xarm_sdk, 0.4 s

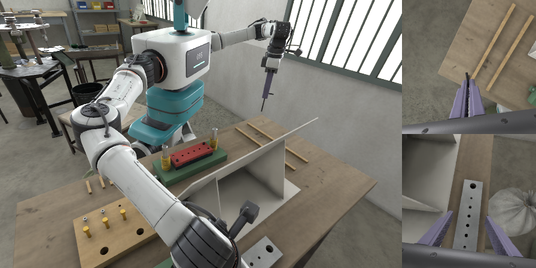R 518 -521 44, 23 41 -88, 87 -49 0, 76. L 411 146 168, 0 0 -100, 10 -99 0, 4. Base. Camera 503 -745 539, -33 75 -58, 90 43 4
right.set_servo_cartesian([517.9, -521.4, 44.2, -179.7, -27.9, 60.2])
right.set_gripper_position(507)
left.set_servo_cartesian([410.5, 146.3, 168.3, 179.9, 0.1, 5.9])
left.set_gripper_position(28)
base.move(0.0, 0.0, 0.0)

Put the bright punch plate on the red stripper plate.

right.set_servo_cartesian([517.2, -522.0, 18.6, -179.7, -27.9, 60.1])
left.set_servo_cartesian([410.7, 146.1, 168.3, 179.9, 0.1, 5.9])
left.set_gripper_position(0)
